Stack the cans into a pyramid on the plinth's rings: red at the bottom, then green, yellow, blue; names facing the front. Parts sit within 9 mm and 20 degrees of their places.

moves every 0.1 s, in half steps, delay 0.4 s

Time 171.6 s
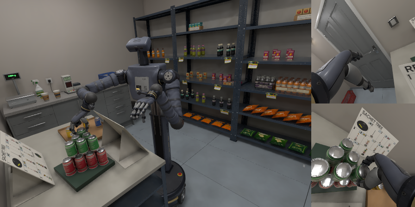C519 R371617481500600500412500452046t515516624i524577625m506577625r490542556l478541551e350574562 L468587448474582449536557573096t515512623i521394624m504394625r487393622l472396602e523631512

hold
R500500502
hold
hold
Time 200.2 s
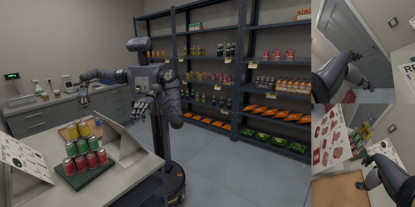C519 R359598552499600500513500401062t515508624i524585625m506586625r490540566l478540559e358551658 L468587448474582449536557573096t515512623i521394624m504394625r487393622l472396602e523631512

R477604614502454498500
R483612589502464500500
R489608557502476500500
R495596525
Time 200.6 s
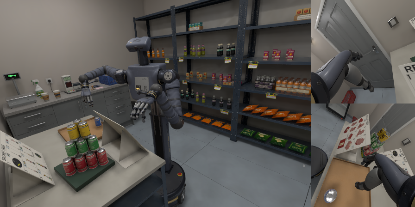C519 R353610583500600499553500415062t515508624i524585625m506586625r490540566l478540559e373551670 L468587448474582449536557573096t515512623i521394624m504394625r487393622l472396602e523631512

R497574507
R500546500500498502500
R500520500
R500506502
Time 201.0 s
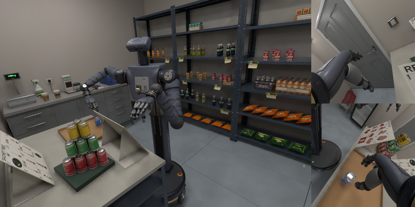C519 R350633596501600500568499427062t515508624i524585625m506586625r490540566l478540559e372553670 L468587448474582449536557573096t515512623i521394624m504394625r487393622l472396602e523631512

hold
hold
hold
hold
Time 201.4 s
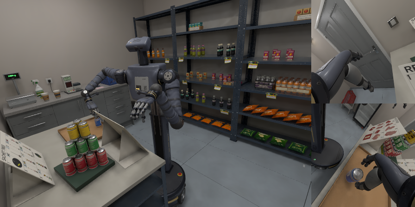C519 R350640596500600500569500427062t515508624i524585625m506586625r490540566l478540559e369554668 L468587448474582449536557573096t515512623i521394624m504394625r487393622l472396602e523631512

R500522500
R500546500t500501500i500499500
R500548498t500505500i500497500m500497500
R500538498t500503500i500496500e488512492
R500524500t500510500i500489500m500489500
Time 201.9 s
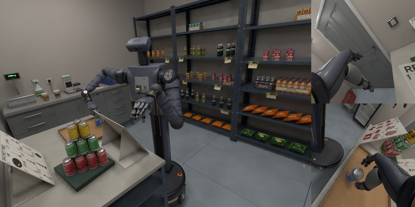C519 R350641597500600500569500427062t515508624i524585625m506586625r490540566l478540559e369554668 L468587448474582449536557573096t515512623i521394624m504394625r487393622l472396602e523631512

R502510500t500511500i500488500m500488500
R502502500t500511500i500492500m500488500
Rt500504499i499499499m500499499
Rt501515497i499495499m500496498r500500498l501500498
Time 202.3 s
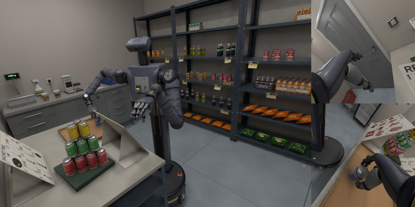C519 R350650596500600500569500427056t515511625i524582625m506583625r490540566l478540559e366557665 L468587448474582449536557573096t515512623i521394624m504394625r487393622l472396602e523631512

Rt502525494i499490498m500492496r500500497
R500498502t502526494i499488498m500489496l501500497
R500486500t502526495i498485498m500486497r500500497
R502468500r500500497l500500498
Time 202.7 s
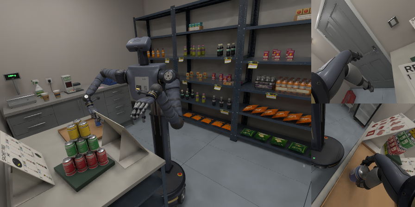C519 R350650596500600500569500427048t515514625i524577625m506577626r490540566l478540559e365557665 L468587448474582449536557573096t515512623i521394624m504394625r487393622l472396602e523631512

R502436500t502526494l500500498
R502406500r499500497l500500498
R502388498
R502384491m500488496r500501497l500501498
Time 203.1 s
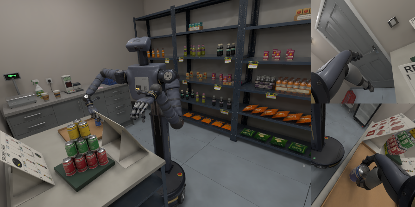C519 R350648596500600500569500427045t515516624i524577625m506577625r491540562l479540556e367556666 L468587448475582449536557573096t515512623i521394624m504394625r487393622l472396602e523631512

R506386466500496500500e507496505
R511388439500492498500
R518388405502490498500r500501499l500501498
R524386381502488500500
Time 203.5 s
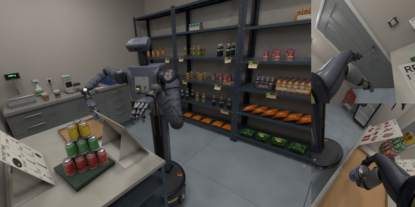C519 R350625596499600500569500427045t515516624i524576626m506576625r490540559l479540553e374552671 L468587448474582449536557573096t515512623i521394624m504394625r487393622l472396602e523631512

R526386371500488500500
R526386371500488498500r499501499
R526390371500488498500
R526398371498488500500
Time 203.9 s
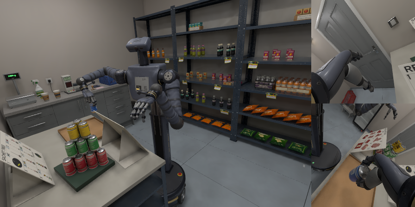C519 R354600577500600501574501433045t515516624i524576626m506576625r490542557l478541551e363553663 L468587448475582449536557573096t515512623i521394624m504394625r487393622l472396602e523631512

R528426370498488500500e439508343
R530458370500488500500e459496349 Le503496506
R530482370500488500500
R528496370498488500500
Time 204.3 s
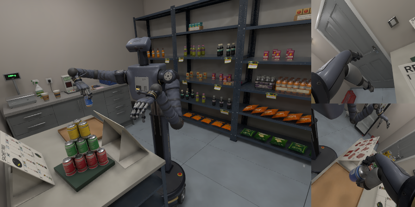C519 R359577549500600500580500440045t515516624i524576626m506576625r490542556l478542551e343557634 L468587448475582449536557573096t515512623i521394624m504394625r487393622l472396602e523631512

R528502370498488500500
R526502371498488500500e517492366
R526502371498488500500e528486370
R528500370498488502500e541486374
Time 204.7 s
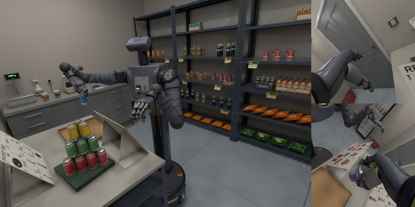C519 R365571521500600501585500447045t515516624i524576626m506576625r490542556l478542551e337557601 L468587448475582449536557573096t515512623i521394624m504394625r487393622l472396602e523630513

R528500372498488502500e553482376
R527502375498488500500e566478379
R522502382498488500500
R519502397498490500500
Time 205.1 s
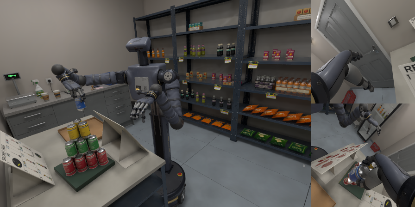C519 R371571493501600501589500455045t515516624i524576626m506576625r490542556l478542551e343554572 L468587448475582449536557573096t515512623i521394624m504394625r487393622l472396602e523631512

R511500433496494503500
R506500466
R498500490
hold
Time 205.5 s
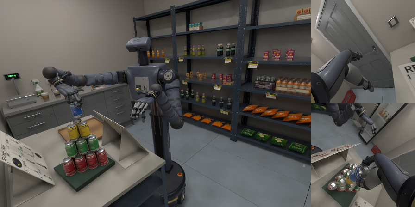C519 R377571468501600501593499463045t515516624i524576626m506576625r490542556l478542551e360549547 L468587448475582449536557573096t515512623i521394624m504394625r487393622l472396602e523631512

hold
hold
R500508498
R500514500
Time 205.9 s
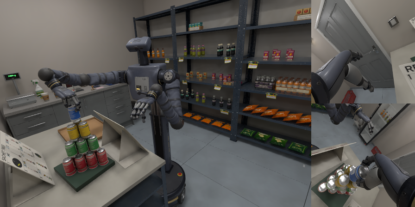C519 R378572464500600500593500464045t515516624i524576626m506576625r490542556l478542551e365548542 L468587448474582449536557573096t515512623i521394624m504394625r487393622l472396602e523631512

R500514502
R500512500t502520496i499489498m500491498
R500510500t501507499i500496499m500497499
R502506500t500499500i500501500m500501500
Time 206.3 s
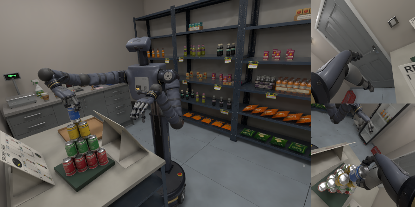C519 R377573463500600500593500464045t515516624i524576626m506576625r490542556l478542551e364549543 L468587448474582449536557574096t515512623i521394624m504394625r487393622l472396602e523631512

Rt500498500i500502500m500502500
Rt500497500i500504500m500503500
Rt500497500i500505500m500504500
Rt500496500i500505500m500505500r500500503l500499504
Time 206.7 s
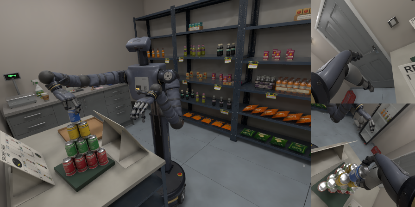C519 R377575463500600500593500464047t515515624i524577625m506577625r490542556l478542551e364550543 L468587448474582449536557573096t515512623i521394624m504394625r487393622l472396602e523631512

Rt500497500r500499504l500499503
Rt501500500i499500500m500501500r500498507l501498506
R500492502t500498500i499502500m500503500r500499504l500500503
R498478502t500499500r500501504l500501503
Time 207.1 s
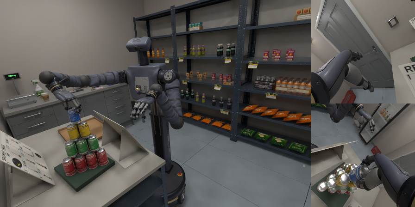C519 R377576463500600500593500464056t515511624i524582625m506581625r490542557l478541551e364550543 L468587448474582449536557573096t515512623i521394624m504394625r487393622l472396602e523631512

R496458501500498500500i500502500r500500502l500500502
R498438502r500499503
R505442513500502500500
R512466532500506500500l501500501e464492535
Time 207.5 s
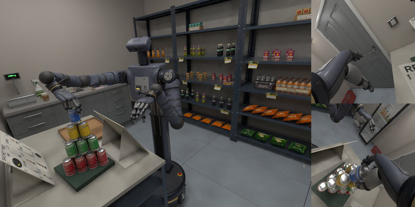C519 R377575464500600500593500464060t515509624i523584625m506584625r490541563l478540556e364549543 L468587448474582449536557573096t515512623i521394624m504394625r487393622l472396602e523631512

R515486558502510500500l501500501
R517494578502514500500
R524496591500514498500l500499501
R532494604500516498500e433518598
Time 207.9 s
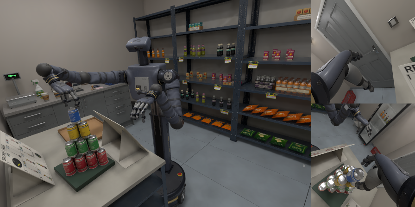C519 R379563466500600500593500463061t515509624i523585625m506585625r490540566l478540558e363544544 L469587448474582449536557574096t515512623i521394624m504394625r487393622l472396602e523631512

R538492613500520500500
R538492611500520500500
R531496596502516498500
R518498564502510498500
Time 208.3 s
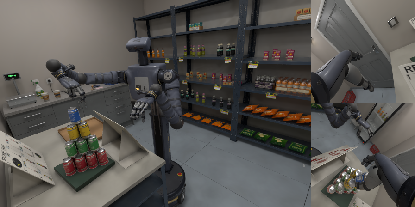C519 R382562482500600500589500454062t515509624i523585625m506585625r490540566l479539559e348548563 L468587448474582449536557573096t515512623i521394624m504394625r487393622l472396602e523631512

R508498531
R504500509502502500500
hold
hold
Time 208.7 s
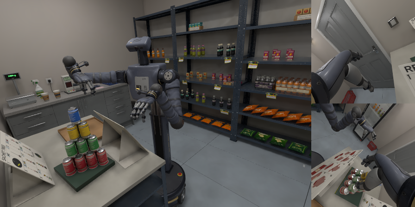C519 R390561505500600499582500443062t515509624i523585625m506585625r490540566l478539560e341550580 L468587448474582449536557573096t515512623i521394624m504394625r487393622l472396602e523630513

hold
hold
hold
R500498498
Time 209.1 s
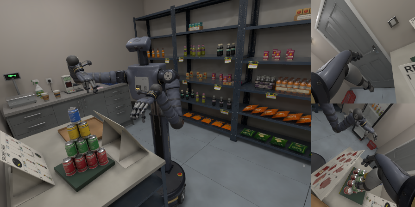C519 R390561506500600500581500442062t515509624i523585625m506585625r490540566l478539560e340550581 L468587448474582449536557574096t515512623i521394624m504394625r487393622l472396602e523630513

hold
hold
hold
hold
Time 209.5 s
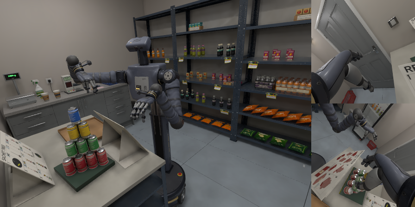C519 R390561507500600500581500442062t515509624i523585625m506585625r490540566l478539560e340550581 L468587448474582449536557573096t515512623i521394624m504394625r487393622l472396602e523630513

hold
hold
hold
hold
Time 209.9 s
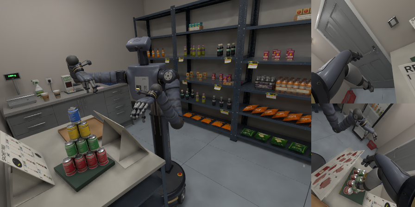C519 R390560507500600500581500442062t515509624i523585625m506585625r490540566l478539560e340550581 L468587448474582449536557573096t515512623i521394624m504394625r487393622l472396602e523630513

hold
hold
hold
hold
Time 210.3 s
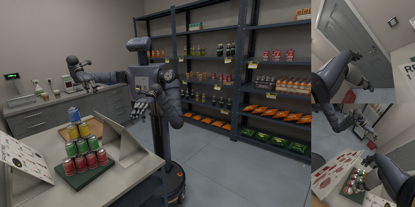C519 R390560506500600500581500442062t515509624i523585625m506585625r490540566l478539560e340550581 L468587448474582449536557573096t515512623i521394624m504394625r487393622l472396602e523630513

done
